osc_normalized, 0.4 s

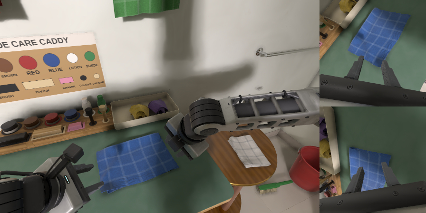R 424 -113 874, 40 16 -90, -76 -49 -42, 44. L 363 120 877, 56 -34 -75, -79 -50 -36, 44. Base. Head -10 37. Camera 126 -15 1265, 79 -14 -60, -17 -99 0

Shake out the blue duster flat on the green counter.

[0.109, 0.010, 0.030, -0.078, 0.052, 0.268, 0.20, 0.032, -0.134, 0.029, -0.012, 0.176, 0.315, 0.20, 0.000, 0.000, 0.000, 0.000, 0.000]
